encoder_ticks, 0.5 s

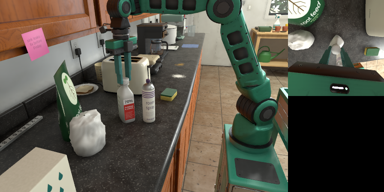R joints -30 21 -35 76 -70 77 -93, 801 82 193, 1 1 -100, -35 -94 -1, 38. Camera 480 795 486, 29 -85 -43, -95 -30 -4
1707,2290,1647,2909,1253,2921,988,38

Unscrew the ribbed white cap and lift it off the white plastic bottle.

1786,2281,1766,2894,1280,2961,843,29
